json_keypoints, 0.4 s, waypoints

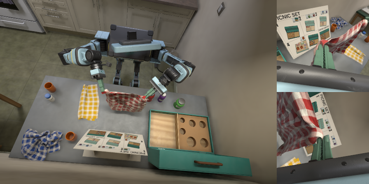R 622 -134 366, 83 36 -43, 50 -16 85, 2. L 630 134 361, 58 -67 -47, -76 -65 0, 2. Base. Camera 973 3 1111, -44 10 -90, -6 99 13
{"right": {"points": [522.4, -176.9, 416.9, 616.5, -132.1, 356.6, 627.7, -135.7, 375.3]}, "left": {"points": [560.6, 213.6, 418.2, 621.5, 126.6, 361.3, 638.0, 140.8, 361.3]}, "base": [0.0, 0.0, 0.000]}

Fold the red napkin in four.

{"right": {"points": [521.8, -176.8, 416.7, 616.4, -133.0, 356.3, 627.3, -136.6, 374.6]}, "left": {"points": [560.5, 214.9, 417.5, 622.3, 128.2, 361.2, 637.6, 141.4, 361.3]}, "base": [0.0, -0.2, 0.000]}
